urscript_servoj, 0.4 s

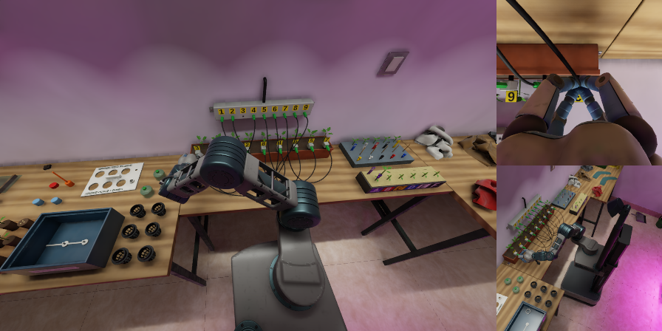R joints 10 -86 43 97 56 14 6, 592 332 112, 82 -3 -57, 44 69 58, 2, tips 0 -10 158, 12 0 159, 0 11 155, -10 0 156. Torso joints 536. Base. Head -8 50. Camera 13 152 724, 64 -9 -76, -14 -99 0
servoj([0.1783, -1.5020, 0.7587, 1.6857, 0.9695, 0.2448, 0.0981])
rq_move(252)
set_thumb([0.000, -0.010, 0.158])
set_index([0.012, 0.000, 0.159])
set_middle([0.000, 0.011, 0.155])
set_ring([-0.010, 0.000, 0.156])
set_torso([0.536])
set_base([0.000, 0.000, 0.0000])
set_head([-0.1405, 0.8717])

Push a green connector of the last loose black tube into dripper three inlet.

servoj([0.1822, -1.4474, 0.7774, 1.6512, 0.9409, 0.2229, 0.0620])
rq_move(255)
set_thumb([0.000, 0.000, 0.153])
set_index([-0.002, 0.000, 0.151])
set_middle([0.000, 0.006, 0.153])
set_ring([-0.004, 0.000, 0.152])
set_base([0.000, 0.000, 0.0009])
